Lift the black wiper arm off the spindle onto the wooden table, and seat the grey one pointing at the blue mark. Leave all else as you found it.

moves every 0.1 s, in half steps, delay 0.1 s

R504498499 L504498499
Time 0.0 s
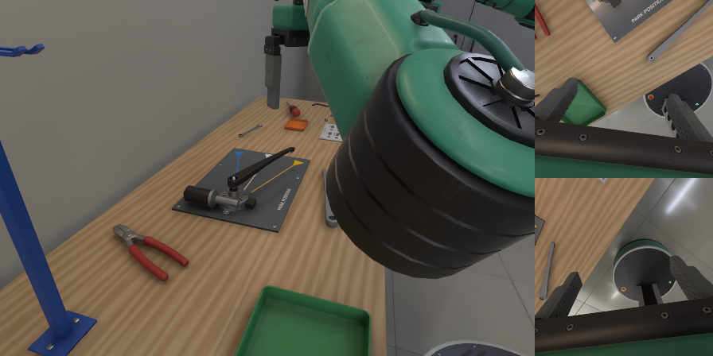C529 R587529465500600500588500547110e677496483 L513535373501600500588499547110e521519289

L494508507500510500500
L480524519500526500486
L463542532500544500500
L452558541501558502477
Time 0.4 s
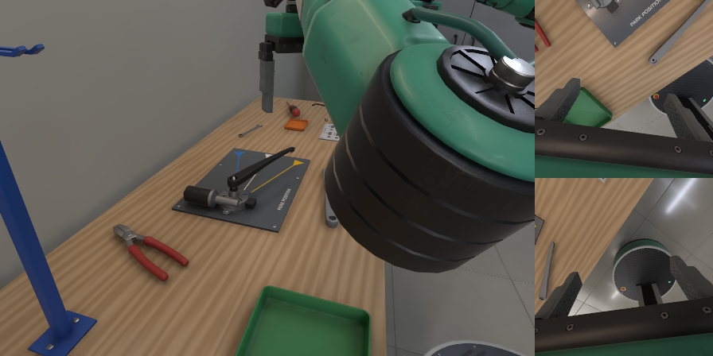C529 R587529465500600500588500547110e677496483 L510539375501600499593499536096e521518289

L445564545501564502500
L444568548501568502486
L444566548503568501500
L444568548503568501493
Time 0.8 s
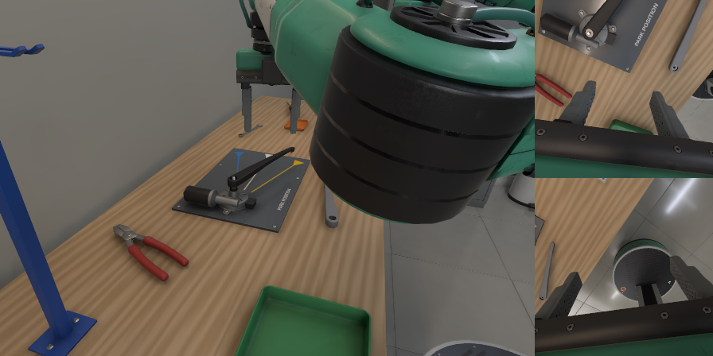C529 R587529465500600500588500547110e676496483 L498553385501600499599499490067e519514294

L444566548503566501500
L446566549501562502500e482448559
L454556542501548502500e485446560
L467538530503526503500
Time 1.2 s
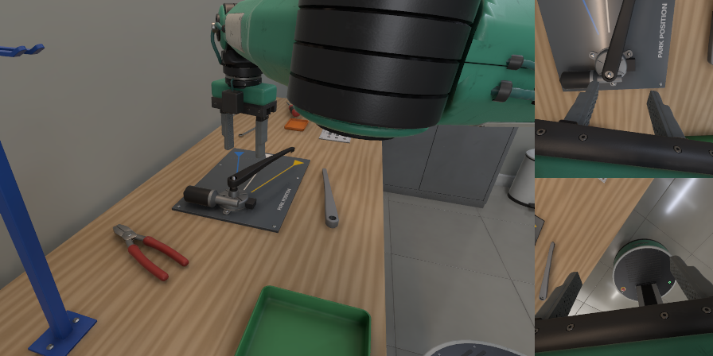C529 R587529465500600500588500547110e677496483 L486567394501600499585499447060e515506304

R504498499 L482522516503510501500
L493506505
hold
L503496501501500502500
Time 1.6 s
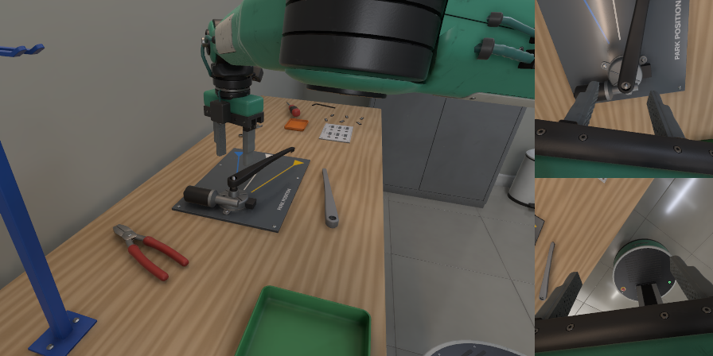C529 R587529465500600500588500547110e677496483 L482572397501600500581499441060e514501310

L504498500501500502496
L510510503
L518530508500500500492e497488519
L521546509e496484523
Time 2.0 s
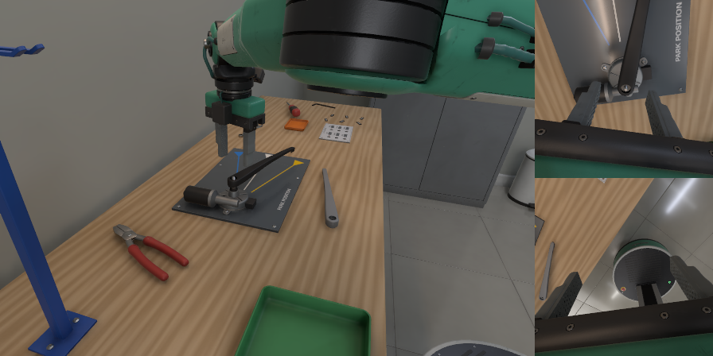C529 R587529465500600500588500547110e677496483 L483573398500600500581500441048e514501310

L516550507500500500494e496484527
L508542503
L503528501
L504514499
